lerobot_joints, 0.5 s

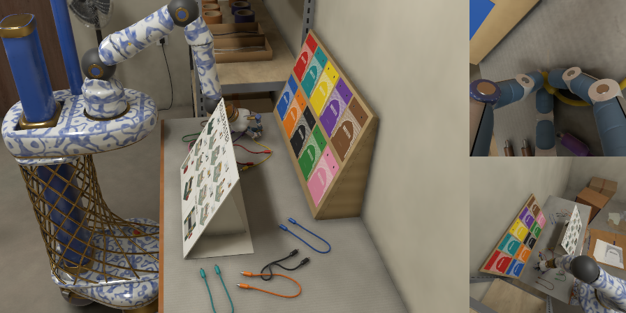R joints 5 53 -6 118 137 43 13, 598 17 14, 66 33 -68, -60 -31 -74, 8, tips 0 -13 146, 12 3 146, -11 3 146. Torso joints 583. Base. Camera 328 -1496 963, 10 81 -57, 99 -12 -1
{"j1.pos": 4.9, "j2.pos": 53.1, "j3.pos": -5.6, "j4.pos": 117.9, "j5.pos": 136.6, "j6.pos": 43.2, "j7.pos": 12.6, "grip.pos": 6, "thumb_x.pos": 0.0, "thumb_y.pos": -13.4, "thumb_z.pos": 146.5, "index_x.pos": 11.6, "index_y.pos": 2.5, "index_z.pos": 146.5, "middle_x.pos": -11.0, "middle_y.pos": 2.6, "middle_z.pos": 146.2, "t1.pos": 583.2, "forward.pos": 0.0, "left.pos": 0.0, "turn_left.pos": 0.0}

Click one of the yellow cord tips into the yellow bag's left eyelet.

{"j1.pos": 5.1, "j2.pos": 51.0, "j3.pos": -5.4, "j4.pos": 118.8, "j5.pos": 135.6, "j6.pos": 42.0, "j7.pos": 13.6, "grip.pos": 0, "thumb_x.pos": 0.0, "thumb_y.pos": -13.3, "thumb_z.pos": 146.5, "index_x.pos": 4.5, "index_y.pos": 5.3, "index_z.pos": 144.8, "middle_x.pos": -4.1, "middle_y.pos": 5.4, "middle_z.pos": 144.6, "t1.pos": 583.1, "forward.pos": 0.0, "left.pos": -0.1, "turn_left.pos": 0.0}
